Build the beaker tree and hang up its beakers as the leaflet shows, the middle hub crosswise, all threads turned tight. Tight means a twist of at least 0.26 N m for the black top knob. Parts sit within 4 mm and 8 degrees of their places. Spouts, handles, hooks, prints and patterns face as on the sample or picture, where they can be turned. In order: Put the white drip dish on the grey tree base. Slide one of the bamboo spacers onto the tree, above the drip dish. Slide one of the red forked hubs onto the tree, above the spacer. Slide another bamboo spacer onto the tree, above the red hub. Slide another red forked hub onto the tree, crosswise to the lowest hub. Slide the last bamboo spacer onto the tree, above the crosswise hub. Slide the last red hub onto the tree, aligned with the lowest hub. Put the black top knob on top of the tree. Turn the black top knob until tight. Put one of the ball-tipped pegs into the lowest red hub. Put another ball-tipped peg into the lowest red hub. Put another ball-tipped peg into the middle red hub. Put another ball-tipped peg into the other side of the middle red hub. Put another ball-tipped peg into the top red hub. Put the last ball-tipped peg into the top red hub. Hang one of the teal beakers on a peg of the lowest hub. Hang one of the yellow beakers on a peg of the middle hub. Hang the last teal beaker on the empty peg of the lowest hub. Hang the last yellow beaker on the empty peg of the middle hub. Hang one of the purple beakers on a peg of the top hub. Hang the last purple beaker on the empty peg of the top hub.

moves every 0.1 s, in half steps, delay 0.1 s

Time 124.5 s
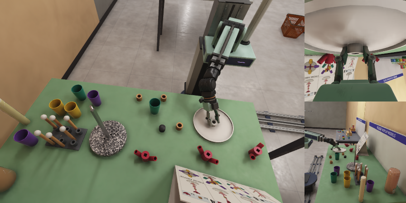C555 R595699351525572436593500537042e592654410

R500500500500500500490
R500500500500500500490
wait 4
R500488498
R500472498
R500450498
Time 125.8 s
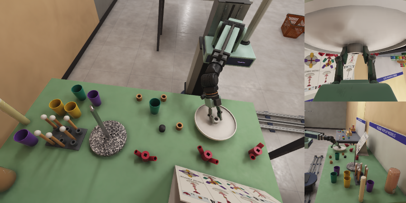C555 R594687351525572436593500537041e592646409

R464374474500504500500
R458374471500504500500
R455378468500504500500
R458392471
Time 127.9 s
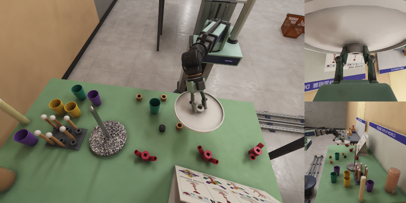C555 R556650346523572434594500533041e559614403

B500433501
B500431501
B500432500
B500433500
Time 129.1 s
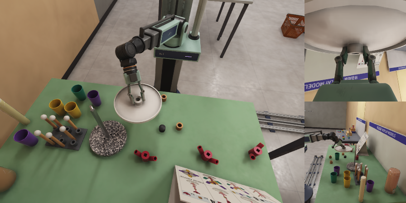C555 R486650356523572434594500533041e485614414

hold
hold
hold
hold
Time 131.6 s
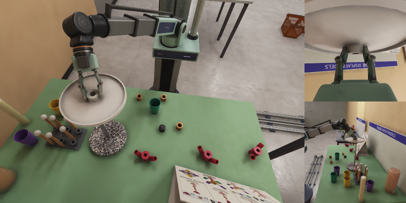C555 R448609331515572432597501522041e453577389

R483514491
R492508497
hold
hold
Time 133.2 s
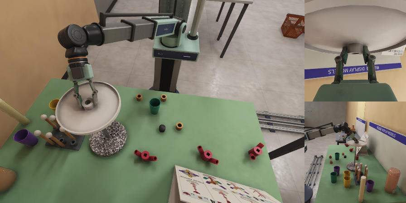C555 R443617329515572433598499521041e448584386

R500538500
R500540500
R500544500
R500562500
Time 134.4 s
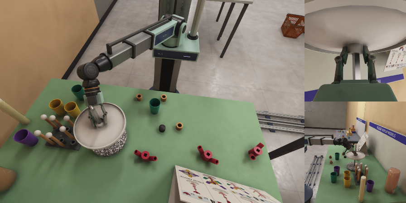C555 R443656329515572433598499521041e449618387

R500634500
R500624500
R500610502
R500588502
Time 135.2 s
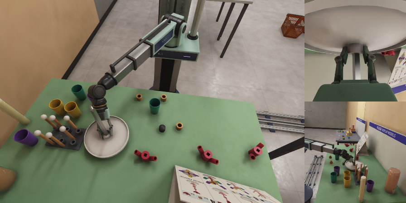C555 R443690329515572433598499521041e449647387

hold
hold
hold
R500502500500500500515
hold
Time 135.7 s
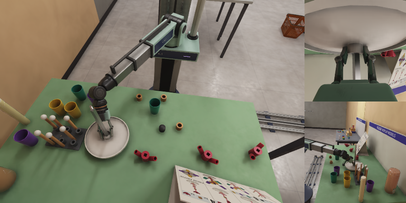C555 R443692329515572433598499521041e449649387

hold
R500500500
hold
hold
R496490510
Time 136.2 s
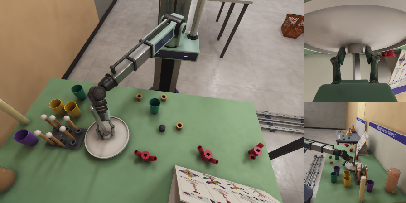C555 R443692329515572433598499521057e449649387

R495480517
R493468531
R493458541
R500448559500496500500
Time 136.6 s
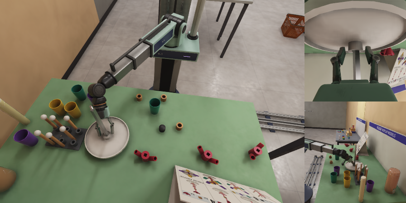C555 R442689332515572433598499521057e449647389

R509444577502490500500
R527446596504482503500
R543452609506474503503
R558462615507468505503
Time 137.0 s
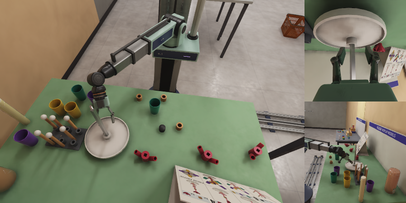C555 R443681342518573434597500525056e449640399

R566468616507464505503
R570476617507462505500
R574480618508462503504
R576484618508462503500
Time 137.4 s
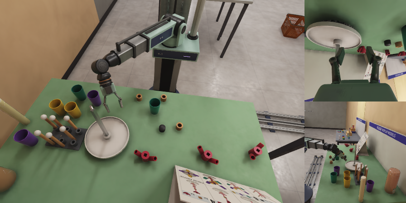C555 R454675363528576442589501545064e454634413

R578486618510460504500
R578492616509460506500
R578498614509460506500
R579514609509462506500
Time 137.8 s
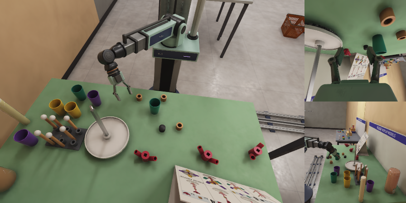C555 R466673382537580452578501563065e461630426

R577530600508464503500
R565548574506472503500
R547560546504480503500
R529558521
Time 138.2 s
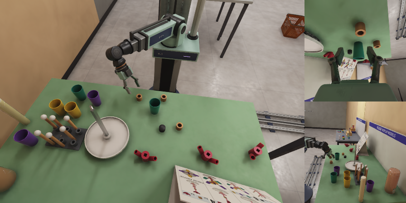C555 R477677396543582462566501575065e469632436

R517546505502494500500
R508528499
hold
hold
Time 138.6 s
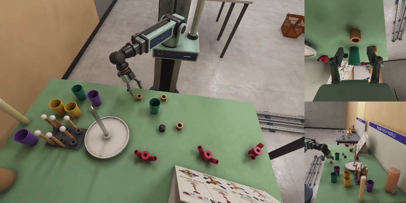C555 R480685399544583465562500578065e472638437

hold
hold
R502512498498500498500
R505526495495500493500
R509544493492500488500
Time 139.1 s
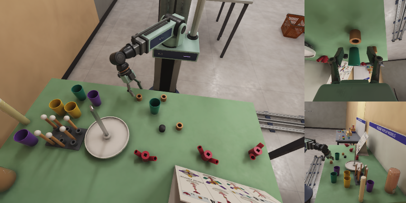C555 R481686398545582465562500579065e472639437

R510554491488500486500
R510554491488502486500
R509548493488502486500
R507538495492500488500
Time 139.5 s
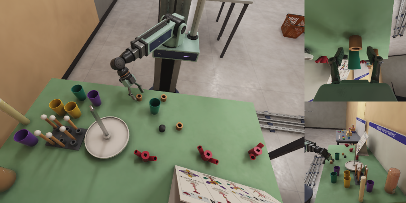C555 R482694397551576460562500578065e471648438

R505528495493500491500
R503518496
R502510498
hold
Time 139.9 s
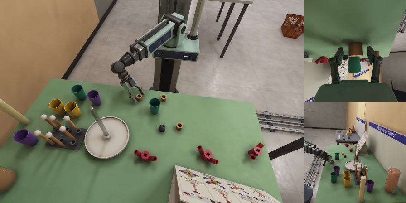C555 R483699396554572457562500578065e469654438

R500500500498500500460
R500500500500500500460
R500500500500500500460
R500500500500500500460
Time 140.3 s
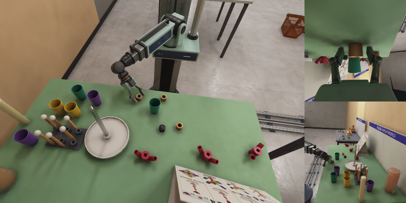C555 R483699396554572457562500578056e469655439

R500500500500500500460
R500500500500500500490
R500500500500500500490
R500500500500500500490
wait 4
R500486500
R500470500
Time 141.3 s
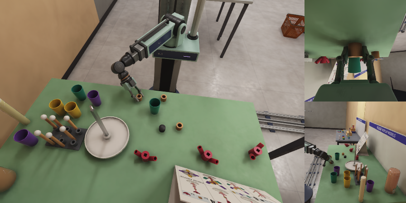C555 R483699396554572457562500578037e469655439

R500446498
R497428493
R489406482
R479390466500502500500
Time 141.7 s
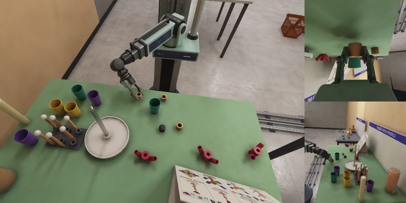C555 R483692396554572457562500578037e470649438

R470382450500504500500
R462380439
R457380430498506500500
R452382425498506498500
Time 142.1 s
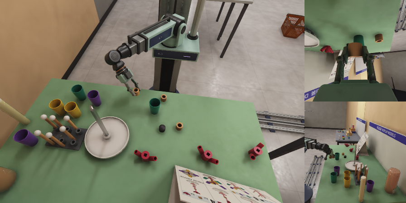C555 R480677391553573457563500578037e466634432

R450384421498506498500
R449386418498506500500
R449388416498506500500
R449390416500506500500
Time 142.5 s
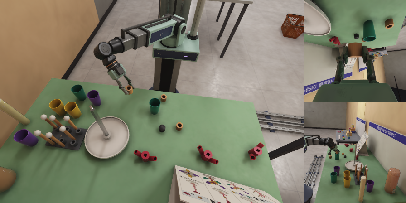C555 R471656377552572455566500575037e458619421

R447392416500506500500
R445394416500506500500
R445394414498508500500
R446396412
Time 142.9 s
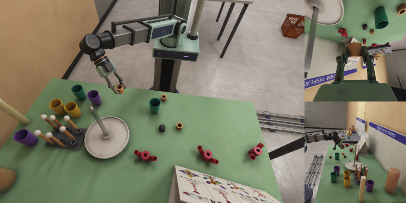C555 R463638364550573453568500573037e451603409

R446398410498506500500
R444402408500506500500
R443408403500508500500
R444418399
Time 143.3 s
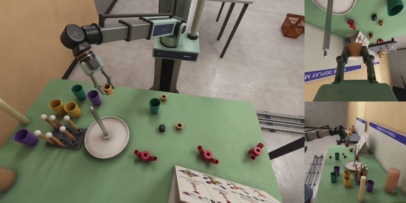C555 R456624351549572451570500571037e442589396

R447440402500506500500
R452462411
R465488433500504500500
R479504458
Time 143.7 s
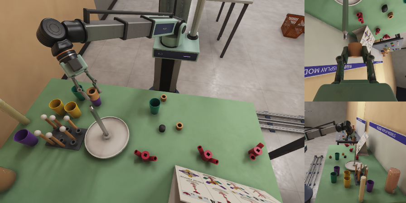C555 R446611334547573450573500569037e434578381

R491510480
R497508491
hold
hold
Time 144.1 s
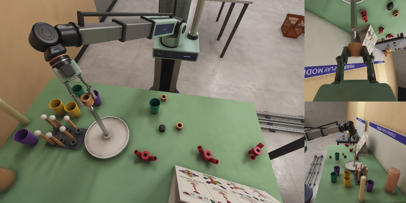C555 R444612329546573449574500568037e432579376

hold
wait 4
R498510500
R498520500500500498500
R498530500
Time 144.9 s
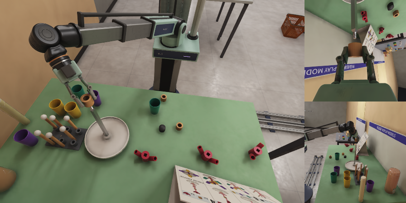C555 R444612329546573449574500568037e432579376

R498532500
R500534500
R500534500
R500536500
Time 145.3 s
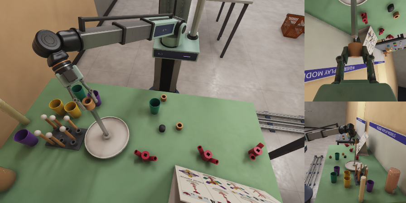C555 R443618328547572449574499568037e431583376

R500536500
R500536500
R500540500
R500554500
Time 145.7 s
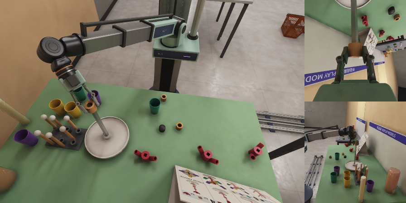C555 R443623328547572449574499568037e432589376

R500570500
R500592500
R500608500
R500622500
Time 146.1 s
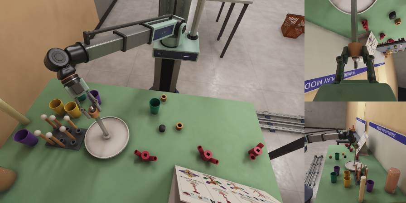C555 R443633328547572449574499568037e432598376

R500626500
R500628500
R500628500
R500628500
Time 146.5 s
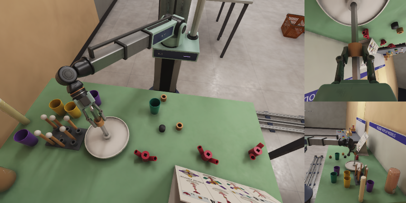C555 R443655328547572449574499568037e432615376

R500626502
R500614500
R500600500
R500578500
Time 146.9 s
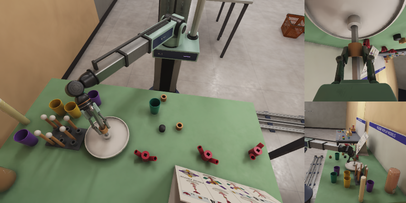C555 R443675328547572449574499568037e432633377

R500560500
R500542500
R500530502
R500518500
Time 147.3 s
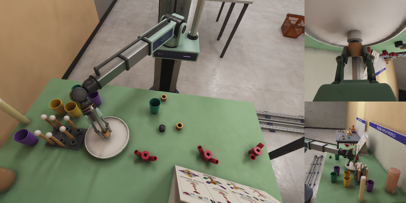C555 R443684328547572449574500568037e432642377

hold
hold
hold
hold
R500500500500500500515
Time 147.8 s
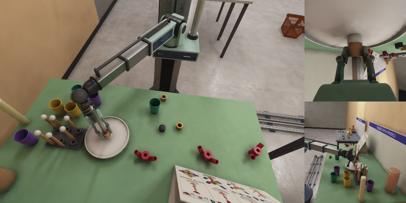C555 R443686328547572449574499568037e432644377

hold
hold
hold
hold
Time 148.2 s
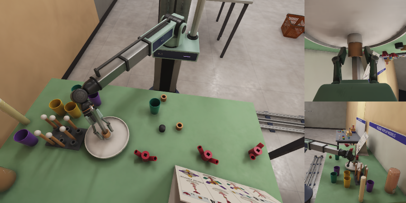C555 R443686328547572449574499568052e432644377

hold
R493490507
R487478516
R477464527
R474454536
R476446557500502500500
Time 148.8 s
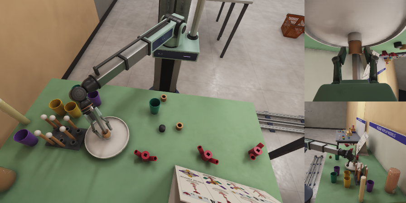C555 R442683330547572449574500568052e431642378

R491444576502502502500
R531448580504502503500
R574458569506502503500
R609472540506502503500
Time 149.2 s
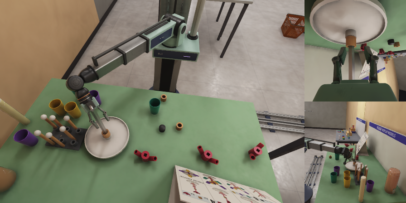C555 R440675340546573449574500567052e430634388

R628480513505502505500
R638486489503500505500
R638490472503498505503
R638490464504498503500
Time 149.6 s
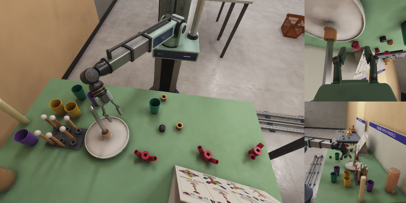C555 R459671345544575451575500566052e449629392

R639490458504498503505
R637492456
R637494454504498503504
R636494452
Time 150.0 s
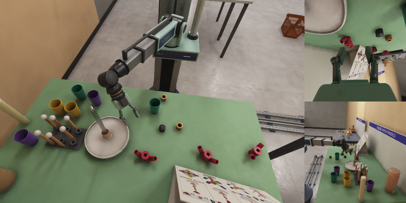C555 R481669339543577453574500567057e469627387

R636494452504498503503
R636494450502498502500
R636494450502498502503
R636496450502498502500
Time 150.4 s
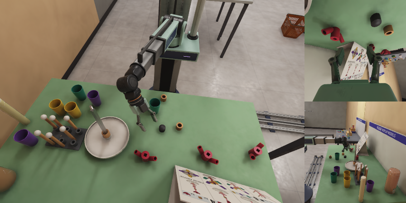C555 R500668332542579455574500568064e488626380

R636496450502498502500
R634498449504498503500
R634498449504496503500
R635500447
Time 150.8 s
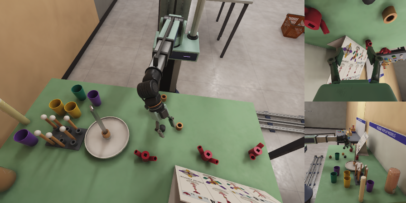C555 R524668324541580456573500568067e507625373

R635502447502498502500
R635508447502498502500
R635514447502498502500
R630526449502498502500
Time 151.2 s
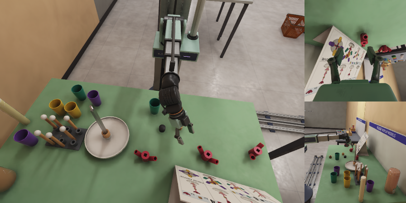C555 R546668315540581458572500569067e526624364

R622538451502498502500
R598554458
R572564467502498500500
R542560477
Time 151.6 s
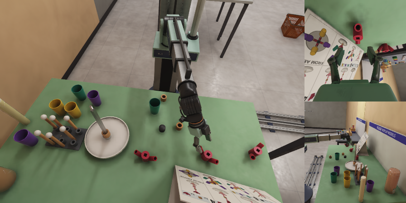C555 R566673308539583459571500570067e543628356

R522548488
R509530493
hold
hold
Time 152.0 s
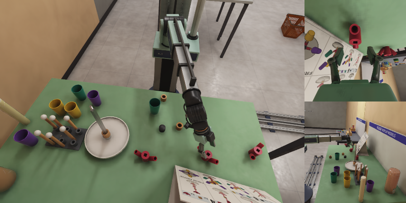C555 R571682305540583460571500570067e548635353

hold
hold
R502512498496500497500
R503526494493500495500
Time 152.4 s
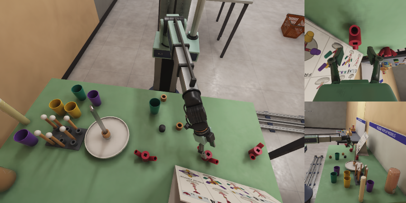C555 R571682305540583460571500570067e548636352

R505544493489502490500
R508554491486502487500
R508554491486500486500
R508548491488500488500
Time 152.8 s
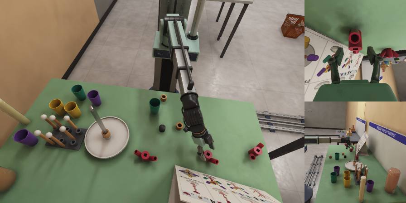C555 R572689304544578455571500570067e547643354

R505538493489500490500
R505530495491500492500
hold
hold
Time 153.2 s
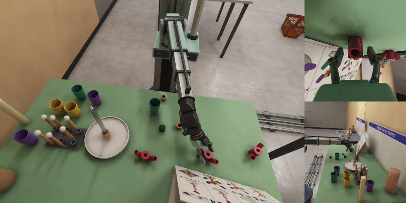C555 R573695303548573451571500570067e545651355

hold
R500500500500500500460
R500500500500500500460
R500500500500500500460
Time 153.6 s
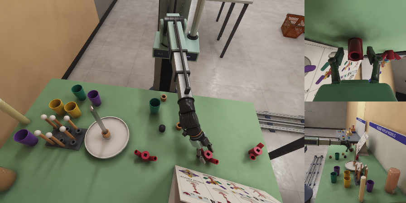C555 R574696302549572451571500570058e545653355

R500500500500500500460
R500500500500500500490
R500500500500500500490
R500500500500500500490
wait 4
R500486500
R500470500
